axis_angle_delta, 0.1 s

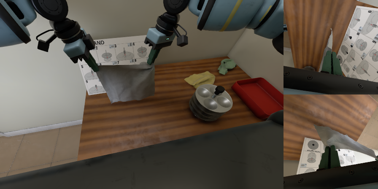R 524 -126 276, -1 31 -95, -55 79 26, 3. L 525 95 279, 1 -21 -98, 100 0 1, 2. Base. Camera 156 -15 562, 58 -12 -80, -20 -98 0

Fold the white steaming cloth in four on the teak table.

right position: -0.6 0.0 -1.6; rotation: -0.25 0.96 0.13 2.3; gripper: 0.6
left position: -0.7 0.0 -1.7; gripper: 0.0
base: 0.0 0.0 0.0
